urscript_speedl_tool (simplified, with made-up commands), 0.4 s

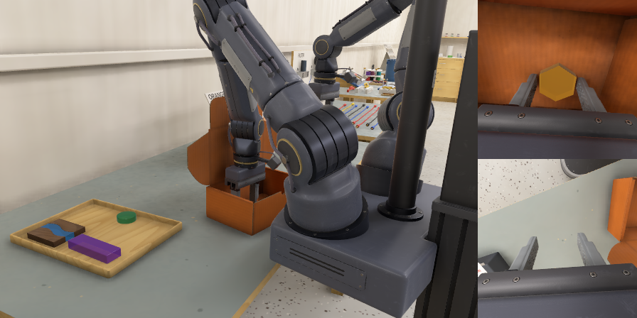R 259 251 1240, 0 100 0, -67 0 -74, 60. L 26 443 1013, 0 100 0, -66 0 -75, 60. Base. Camera 462, 1 29 96, 100 -2 0

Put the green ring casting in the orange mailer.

right: speedl(in_tool([0.000, 0.000, 0.000, 0.00, 0.00, 0.00]), a=5)
right: rq_move(117)
left: speedl(in_tool([0.000, -0.001, -0.063, 0.00, 0.00, 0.00]), a=5)
left: rq_move(102)
set_base([0.000, 0.000, 0.000])
